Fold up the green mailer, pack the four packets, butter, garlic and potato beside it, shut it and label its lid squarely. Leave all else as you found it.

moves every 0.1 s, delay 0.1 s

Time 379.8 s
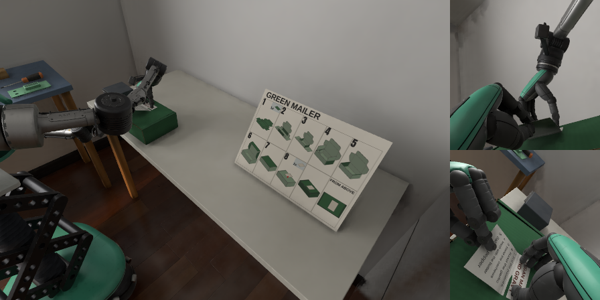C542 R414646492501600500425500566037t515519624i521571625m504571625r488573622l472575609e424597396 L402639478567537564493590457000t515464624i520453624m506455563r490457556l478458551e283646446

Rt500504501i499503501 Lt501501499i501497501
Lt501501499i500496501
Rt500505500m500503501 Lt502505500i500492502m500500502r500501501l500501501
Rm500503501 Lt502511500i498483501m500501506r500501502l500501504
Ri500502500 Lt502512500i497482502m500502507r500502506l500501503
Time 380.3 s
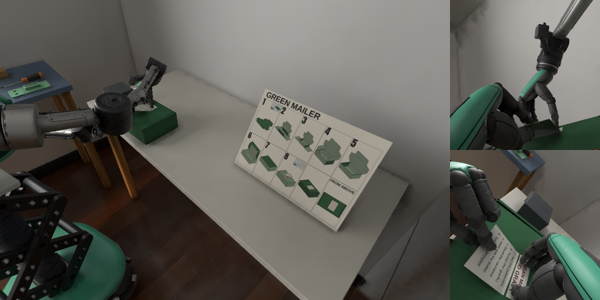C542 R414646492501600500425501566037t515520625i520572626m504572626r488573622l472575609e424597396 L402639477567537564493590457001t514468624i520450625m506455564r490457556l478459552e283646446

Rm500503501 Lt503510500i497489499m500501507r500501504l501501505
Lt504506500i497496499m500500505r500501507l501501504
Rt500505499 Lm500500504r500501505l501501504
Ri501502500 Lt505501501r500501503
Rm500504501 Lm500500501r500500502
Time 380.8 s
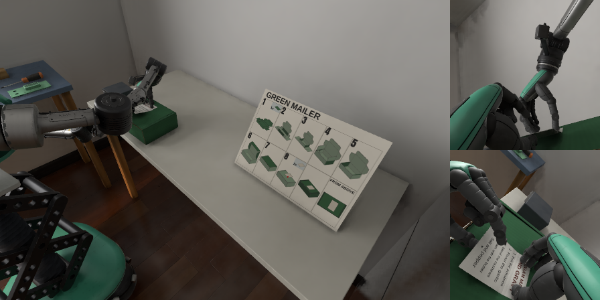C542 R414646492501600500425500566037t515520624i521573626m504572625r488573622l472575609e424597396 L402639477567536564493590457019t513480624i516436625m506457573r490460565l479461558e283646446

Lt505499501r500500501l500500501
Rt501506500 Lt504498500
Lt504498500
Rm499503501 Lt504498500
Ri500501500
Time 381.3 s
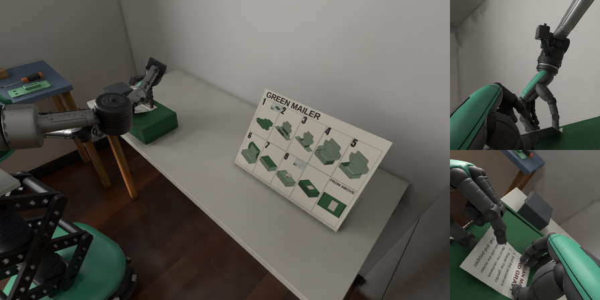C542 R414646492501600500425501566037t515521624i521573625m504573625r488573622l472575609e424597396 L402639477567537564493590457016t516477624i516436625m506457574r490460566l479461560e282646446

hold
Ri500500501 Lt502499500
hold
Lt498498500
Lt497497500
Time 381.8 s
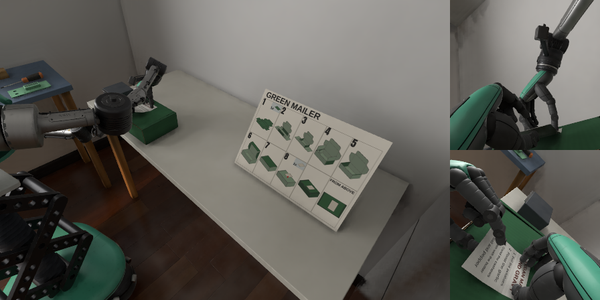C542 R414646492501600501425500566038t515521625i521573626m504574625r488573622l472575609e424597396 L402639477568537564492590457014t518476624i516436625m506457574r490460566l479461560e283646446

Ri500500499 Lt497496500
Rt502506499 Lt499496500
Rm500501500
Rt502506499
Rm500500501 L501500503498500501500
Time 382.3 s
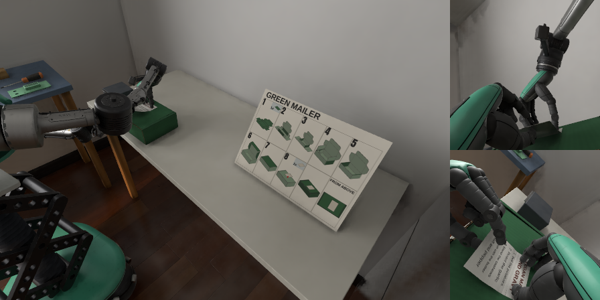C542 R414646492501600500425501566038t515521624i521573625m504574625r488573622l472575609e424597396 L402639477568537564493590457009t515471624i516436625m506457574r490460566l479461560e283646446

L506493508493500506500
L511486513487499512500
Rm501500501 L514483516484500514500e518493504
Rt502508499 L513484515485500513500e519490507
Rm501499501 L505480506491500508500
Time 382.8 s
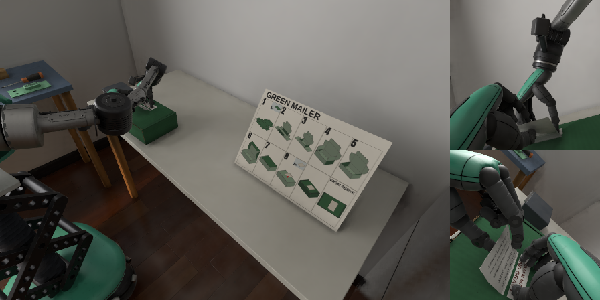C542 R414646492501600501425500566038t515520624i521573625m504574625r488573622l472575609e424597396 L406634482560558556479578441009t515470624i516436625m506457574r490460566l479461560e289643448

Rm500499501 L496474496
L491471491499500501500
Rt501508500 L491473491
Rm500499501 L495483495
Rt501508500
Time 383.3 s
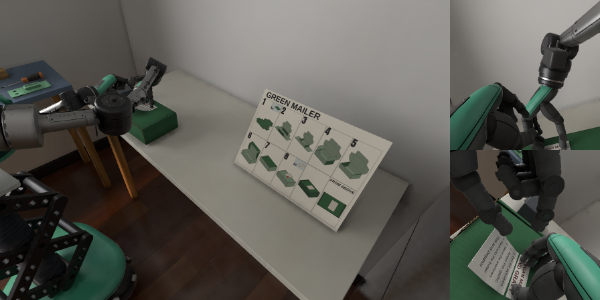C542 R414646492501600501425500566037t515521624i521573625m504573625r488573622l472575609e424597396 L403621478557564552475574437009t515470624i516436625m506457574r490460566l479461560e291642448

R500513500
hold
hold
Rm500498500
L502502503
Rt501507499 L502502504
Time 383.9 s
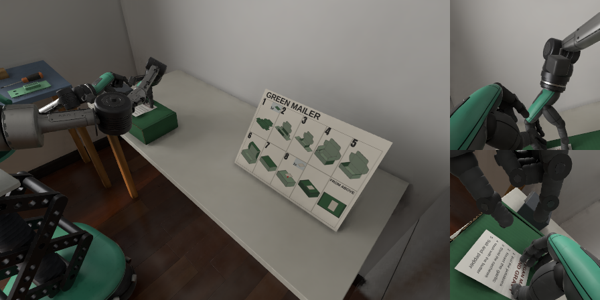C542 R414646492501600501425501566037t515521625i521573625m504573626r488573622l472575609e424597396 L403620479557564552475574437009t515470624i516436625m506457574r490460566l479461560e291642448

hold
hold
L499502505500502501500
L486505523499511508500e472493525
L472507541498522515500e448481546
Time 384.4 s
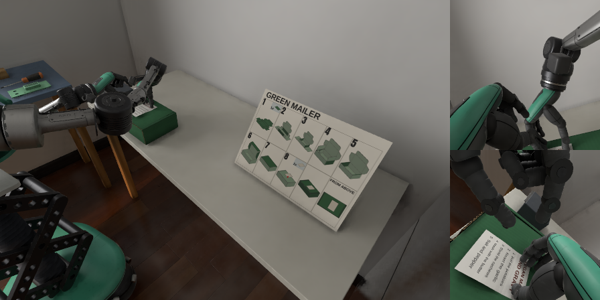C542 R414646492501600501425500566036t515522625i521573625m504573625r488573622l472575609e424597396 L401621482557566548468572438009t515470624i516436625m506457574r490460566l479461560e286641452

L464507549498527517500e438468554
L465506547498527517500e440457550
Rt500507498 L469505543498525516500e449450542
L472503540498522514500e459447534
L473504538498520513500e469450525
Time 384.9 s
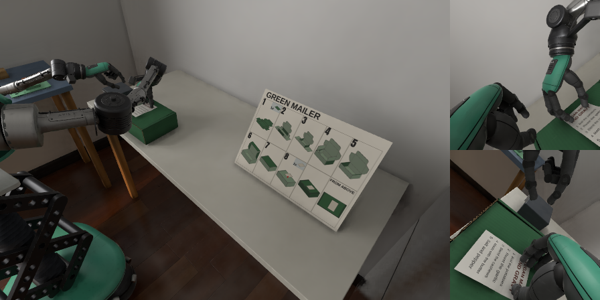C542 R414646492501600501425500566035t515522624i521573625m504572625r488573622l472575609e424597396 L384625503551583522426555461009t515470624i516436625m506457574r490460566l479461560e259620475

L473505539498520513500e482463516
Rt500505500i500500501m499500501 L474505539498520513500e494474510
R501508500t500504500 L478504533498518511500
R502498501t500503501 L488501519498511506500
R498489498m500501501 L497501506
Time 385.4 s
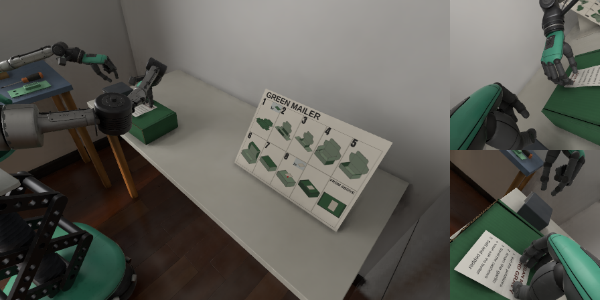C542 R414646493500600500425500566030t515526624i521572626m503571625r488573622l472575609e424597396 L371627519538592506409538485009t515470624i516436625m506457574r490460566l479461560e255607481

R485489484t500497501e512494481 L500500501500501501500
R476495473t500495501m501501500e516497471
R483504479t500495500
R494508493
R500510501
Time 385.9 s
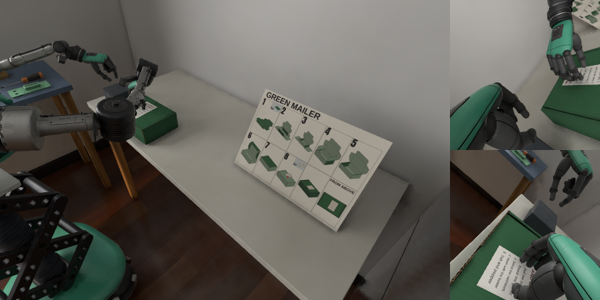C542 R408645485501600500425500566036t515522624i521573626m504573626r488573622l472575609e429596388 L371627519537593506408538486009t515470624i516436625m506457574r490460566l479461560e256607481

R500510501 L500502501
R500510500
R500507499
R500498499
R496490495
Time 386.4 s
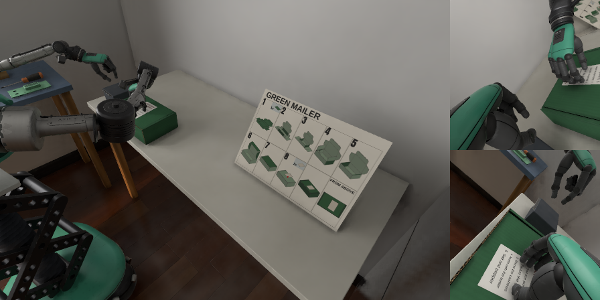C542 R408646485500600500425500566036t515521624i521572626m504572626r488573622l472575609e429597388 L371627519537593506408538486009t515470624i516436625m506457574r490460566l479461560e256607481

R485489483
R478496474
R484504481
R494508493e502500495
R499509500
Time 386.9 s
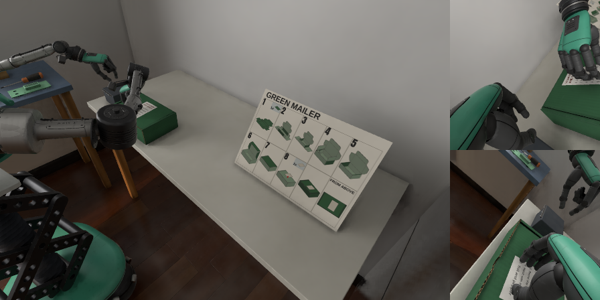C542 R401645477500600500425500566037t515521624i521572626m504572626r488573622l472575609e432596381 L371627519537593506408538486009t515470624i516436625m506457574r490460566l479461560e256607481

R501509501
R501509501
hold
R501498499
R501490500t500504500i500495500m500496500r500495500l500496500
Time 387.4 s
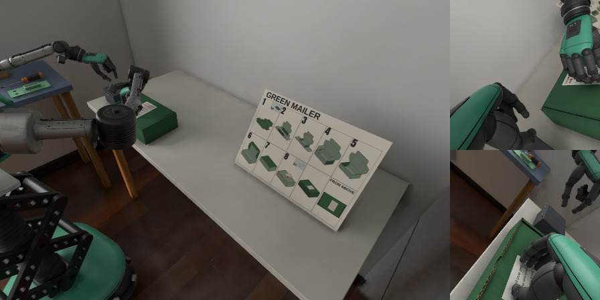C542 R401647477500600500425500566036t515521624i521572626m504572626r488573622l472575609e432597381 L371627519537593506408538486009t515470624i516436625m506457574r490460566l479461560e256607481

R503489504t500505501i500494500m500495500r500494500l500495500
R504493505t500505500i500493499m500494499r500494500l500495500
R505498505t500505500i500493500m500495500r500494500l500495500
R505500505t500505500i500494500m500495500r500494500l500495500
R503505504t500505500i500495500m500495500r500494500l500495500
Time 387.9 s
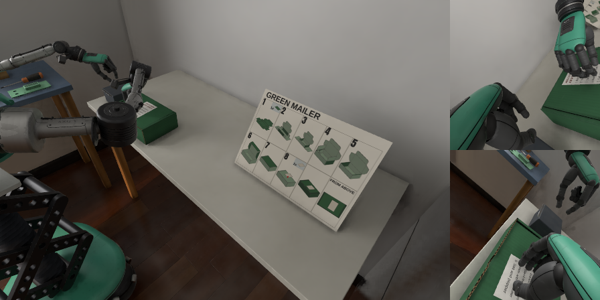C542 R403644480500600500425500566020t515528625i521562626m504564625r488564622l472567609e431596383 L371627519537593506408538486009t515470624i516436625m506457574r490460566l479461560e256607481

R501508501t500505500i500494500m500495500r500494500l500495500
R500509500t500505500i500494500m500495500r500494500l500495500
R500509500t500505500i500496500m500495500l500495500
R500509500t500505500m500496500l500495500
Rt500505499i500498499m500499500
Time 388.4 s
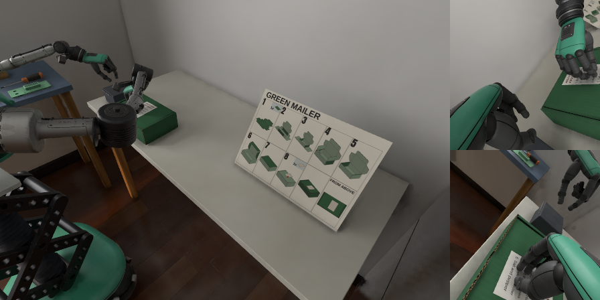C542 R404646480500600500425500566007t515534625i521555626m504557625r488556622l472560609e431597383 L371627519537593506408538486009t515470624i516436625m506457574r490460566l479461560e256607481

R499498500t500510497i499495498m500498499
R503490505t501515495i499493497m500497498
R518488521e494492519
R526494528
R517502519t500494502i501503501m500503502
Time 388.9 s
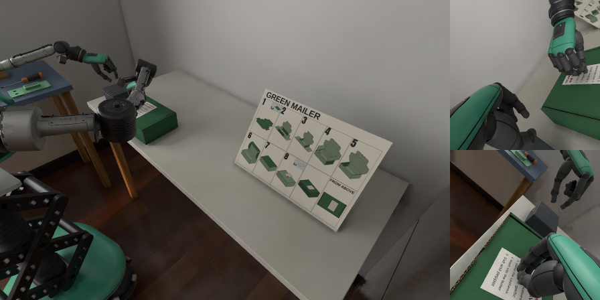C542 R410644487500600500425500566000t515543622i520553624m504554624r488556622l472558609e428595390 L371628519537593506408538486009t515470624i516436625m506457574r490460566l479461560e256607481

R506507507t501499500i501500500m500502501
R501509501t501504499i500497499m500499500
R500509499t500498501i500501500m500500501
R500509499i500502501m500500501
R501504499
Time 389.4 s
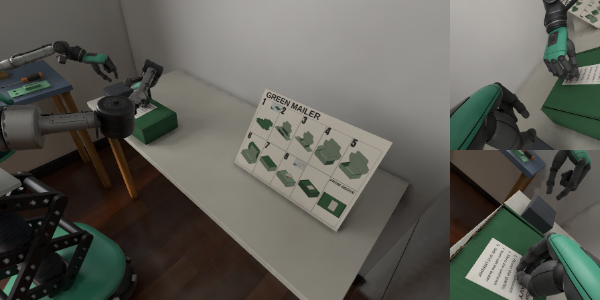C542 R411647489500600501425500566000t515542623i521554625m504554625r488556622l472558609e427597392 L371627519537593506408538486009t515470624i516436625m506457574r490460566l479461560e256607481

R502486498t500495502m500502501
R508469493t500490502i500507501m499507501r500504500l500504500
R524462483t500488500i500511500m500511500r500509499l501508500
R540470470t500486500i500515500m500515500r500514500l500511500e512486476
R550476462t500484500i500516500m500515500r500516500l500516500e512489471
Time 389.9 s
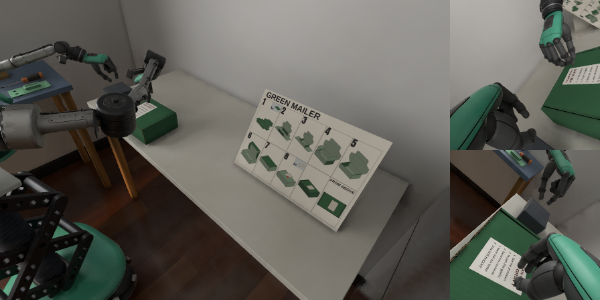C542 R420634482500600500425500566022t515528625i521565625m504565625r488565621l473565609e430592386 L371628519537593506408538486009t515470624i516436625m506457574r490460566l479461560e256607481

R555480459i500512500m500512500r500512500l500514500e511490472
R557482459r500507500e508491476
R550484464e506492484
R528490479
R508497493
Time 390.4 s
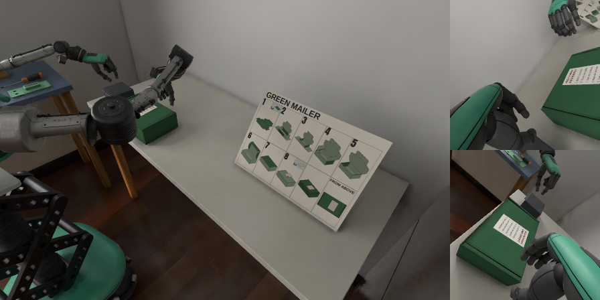C542 R445626464500600500425500566045t515517625i521577625m504577625r488577622l473579609e434588375 L372628519537593506408538486009t515470624i516436625m506457574r490460566l479461560e256607481

hold
hold
hold
hold
L500499499
R500500500 L499498498
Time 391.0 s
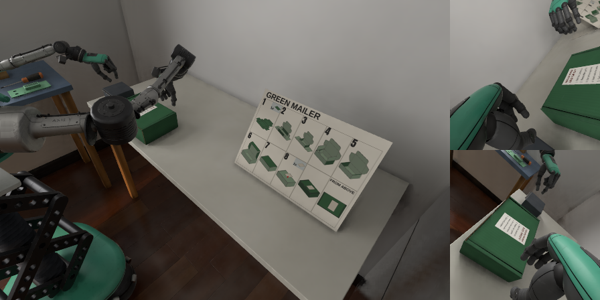C542 R446625464500600500425500566046t515517625i521577625m504577625r488577622l473579609e434588375 L371628519537593506408538486009t515470624i516436625m506457574r490460566l479461560e256607481

hold
L499499499
hold
hold
hold
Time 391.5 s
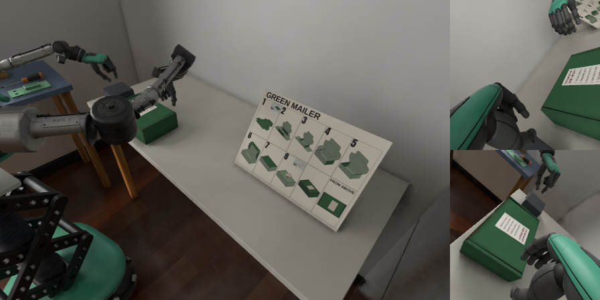C542 R446626465500600500425500566046t515517625i521577625m504577625r488577622l473579609e434588375 L371627518537593506408538486009t515470624i516436625m506457574r490460566l479461560e255607481

hold
hold
hold
hold
hold
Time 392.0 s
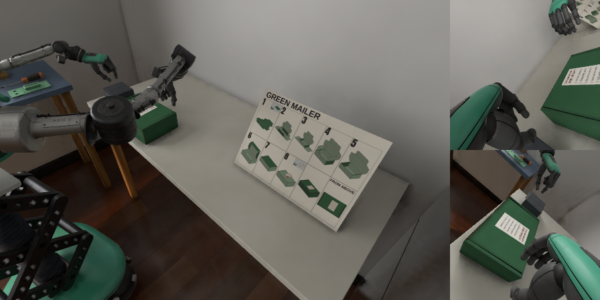C542 R446626465500600500425500566046t515517625i521577625m504577625r488577622l473579609e434588375 L371627518537593506408538486009t515470624i516436625m506457574r490460566l479461560e255607481

done
